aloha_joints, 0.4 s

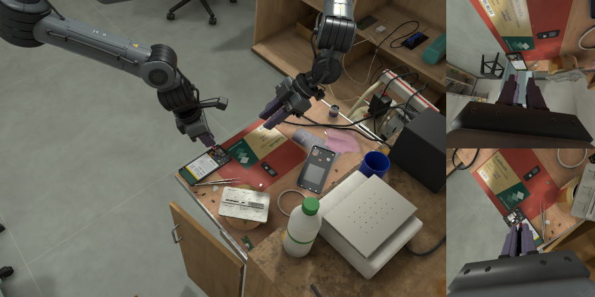R joints 96 5 -113 82 -48 12 -97, 502 90 872, 1 34 -94, 100 -4 -1, 11. L joints 84 61 -96 91 -55 33 36, 508 253 909, 0 -67 -74, 100 0 0, 26. Torso joints 373. Camera 1137 -33 1696, -58 15 -80, 26 97 -1
[1.469, 1.066, -1.679, 1.597, -0.965, 0.569, 0.636, 0.28, 1.680, 0.096, -1.979, 1.438, -0.842, 0.216, -1.685, 0.12, 0.373]

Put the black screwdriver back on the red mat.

[1.469, 1.065, -1.679, 1.596, -0.965, 0.568, 0.636, 0.28, 1.559, 0.125, -1.895, 1.400, -0.613, 0.202, -1.761, 0.00, 0.373]
